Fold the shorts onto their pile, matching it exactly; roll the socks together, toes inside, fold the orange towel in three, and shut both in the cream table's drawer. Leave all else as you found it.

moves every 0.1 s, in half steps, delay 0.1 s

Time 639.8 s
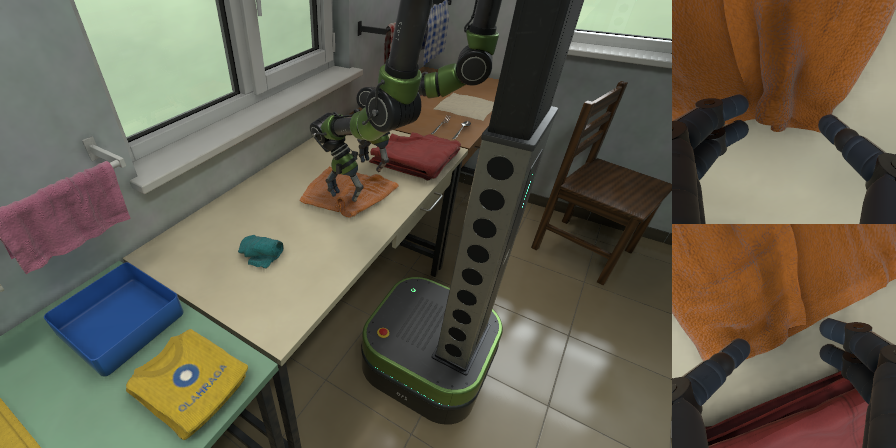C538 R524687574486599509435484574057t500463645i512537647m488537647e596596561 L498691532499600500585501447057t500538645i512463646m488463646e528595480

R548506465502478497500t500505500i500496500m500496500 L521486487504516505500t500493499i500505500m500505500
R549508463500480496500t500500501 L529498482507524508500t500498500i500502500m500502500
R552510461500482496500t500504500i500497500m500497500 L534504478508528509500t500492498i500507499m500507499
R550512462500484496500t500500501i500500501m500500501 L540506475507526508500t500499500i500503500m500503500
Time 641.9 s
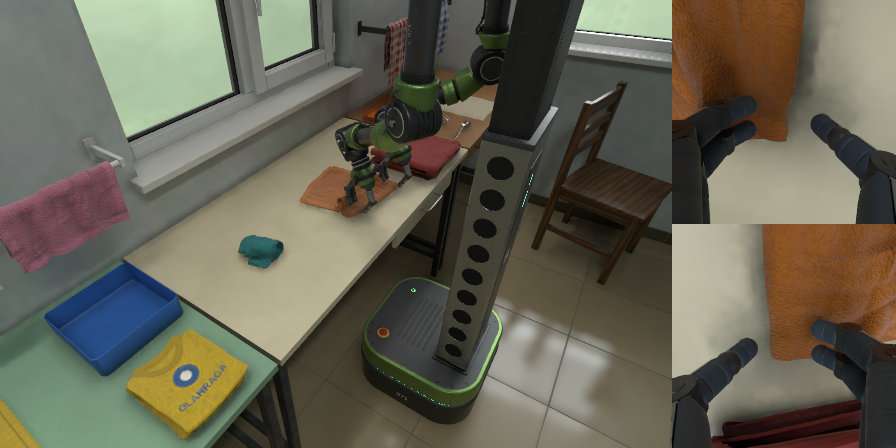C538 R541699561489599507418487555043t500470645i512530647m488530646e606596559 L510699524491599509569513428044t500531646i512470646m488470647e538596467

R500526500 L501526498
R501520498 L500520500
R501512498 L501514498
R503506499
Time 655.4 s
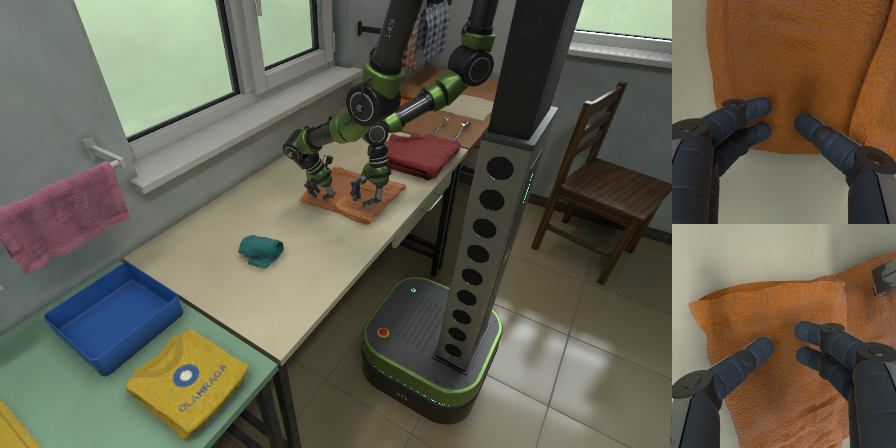C538 R511695527461592508426464557017t500483645i512517646m488517646e591596558 L476700542498591540585523452016t500516644i512483646m488483646e516592485

R489532487t500503499i500497499m500497499 L503516499t500504502i500499501m500498501
R497522494t500497502i500501501m500501501 Lm500499501
Rt500497501
Ri500501501 Lt500503502i500500501
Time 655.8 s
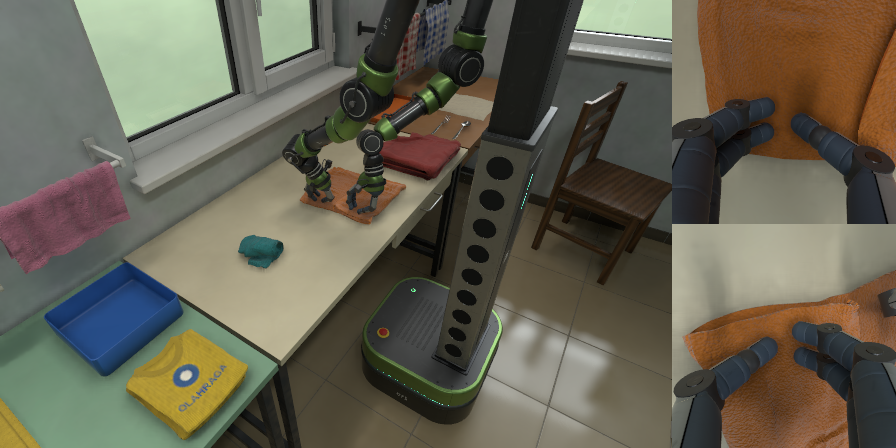C538 R508701524460591507427463557012t500486644i512515646m488515646e584595555 L476703542498591541585523452013t500514644i512484646m488485646e513591487

Rt500497501 Lt500504502
hold
Rt500497501 Lt500505502
Lt500505502
R504500498t500497501 Lt500506502
R506500497
R509500496t500497501 Lt500506502
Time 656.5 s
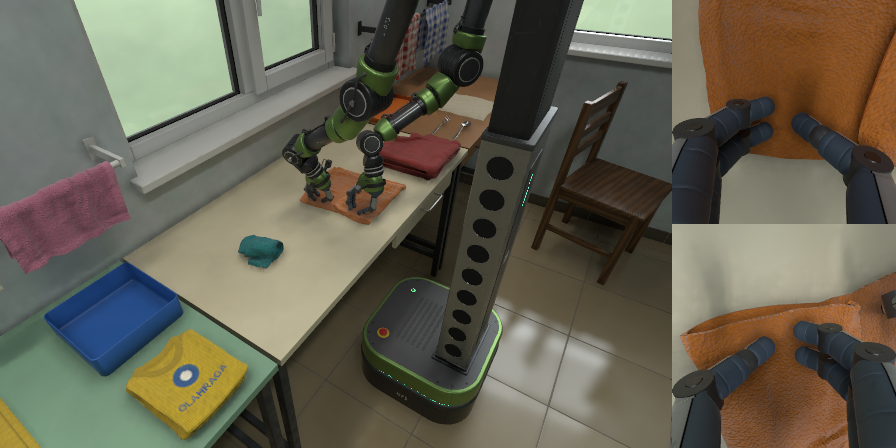C538 R508701524460591507426463557015t500484645i512516647m488516646e584595555 L476703542498591541585523452014t500515645i512484647m488484647e513591487

R512500495 Lt500507502
R514500492
R516500488t500496501
R516500488 Lt500507502
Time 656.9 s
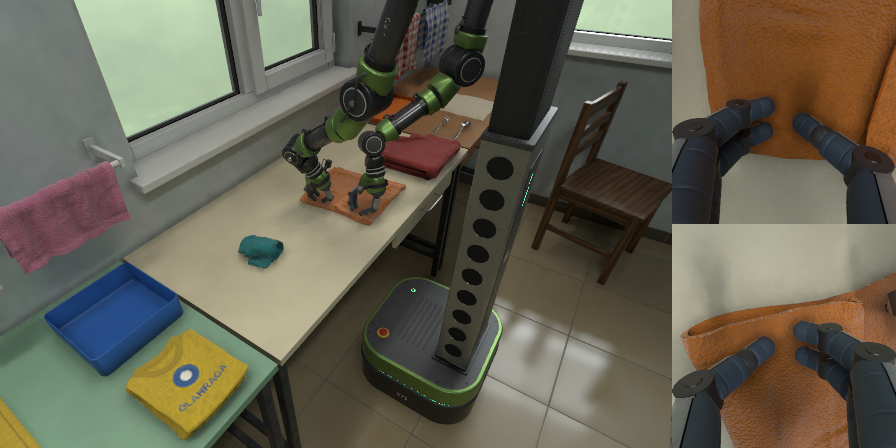C538 R510701522460591507426463557015t500484645i512516647m488516646e586595555 L476703542498591541585523452015t500516645i512484647m488484647e513591487

R518500489
R518500489
R519500488
R518500489
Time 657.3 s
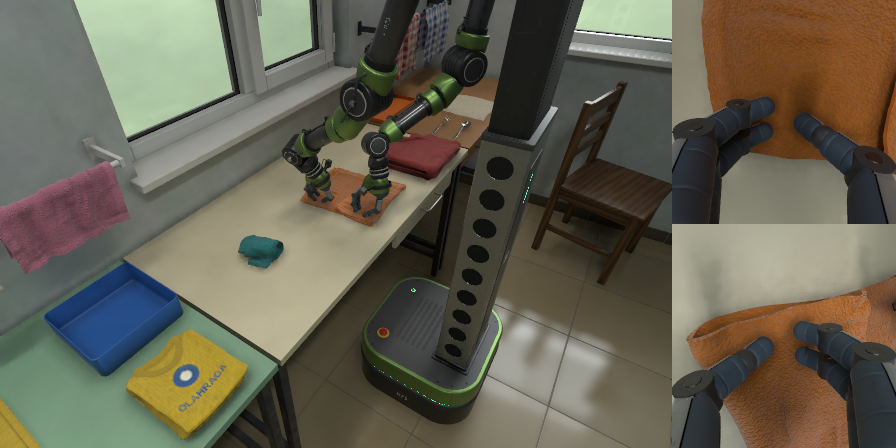C538 R512701521460591507427463557016t500483645i512516647m488516646e588595556 L476702542498591541585523452016t500517645i512484647m488484647e513591487

R518500489
R514500492
R511500493 Lt500506501
hold
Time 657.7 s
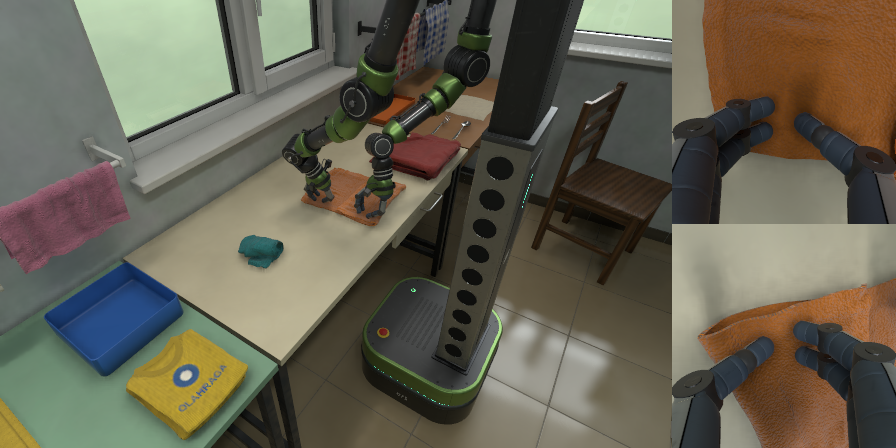C538 R515701519460591507427463557016t500483645i512516647m488516646e589596556 L476702542498591541585523452016t500517646i512484647m488484647e513591487

hold
R503500499
hold
Lt500505502
hold
R503494499t500496501 L504498500
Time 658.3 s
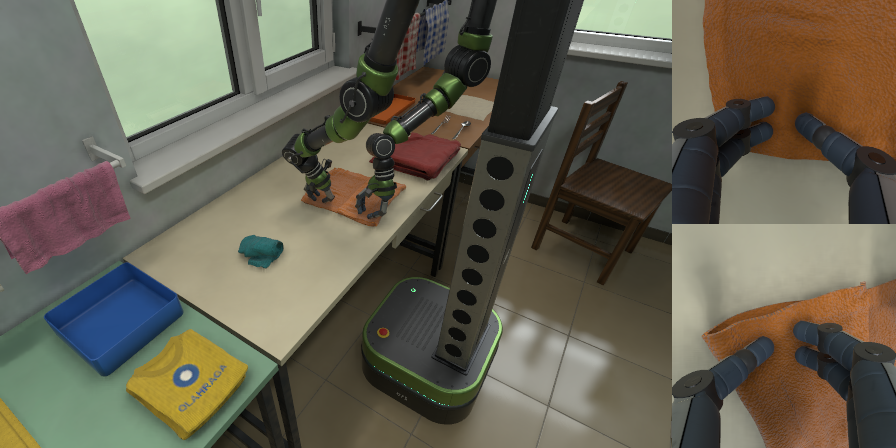C538 R516701518460591507426463557016t500483645i512516647m488516646e590596556 L476702542498591541585523453017t500518645i512484647m488484647e513591487

R503482499 L504486500
R505470503t500494501i500502500m500502500 L505474499t500506502i500498500m500498500
R507462508501500498500 L505464499497500501500
R514462520500500496500t500498500i500504500m500504500 L510462494495500501500t500500499i500497500m500496500
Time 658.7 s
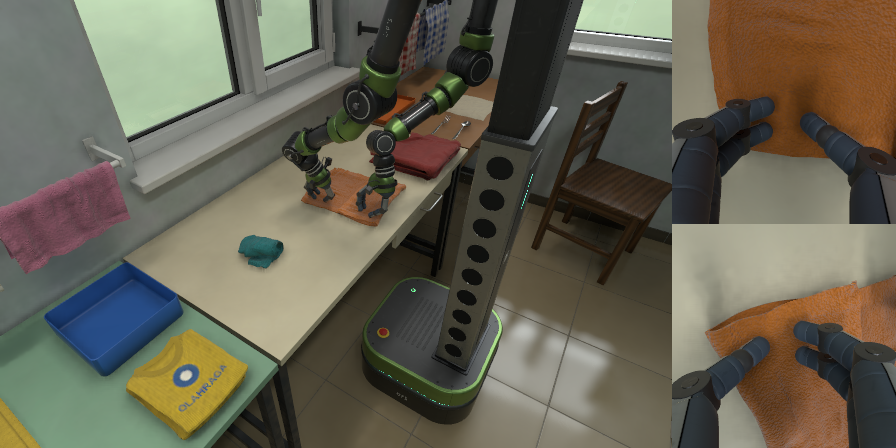C538 R516698519460591507426464557021t500479646i512517647m488517647e592596557 L476700542498591540585523452023t500523647i512483647m488483647e515592486

R525466537501500491500t500500499 L520464489492500502500t500498498
R536474553503500488500t500499499i500505500m500505500 L531470483489500503500t500499498i500496500m500496500
R545482567504498486500 L541476480486502504500
R549488572504498486500t500497500i500504500m500504500 L548482477486502504500t500503500i500496500m500496500
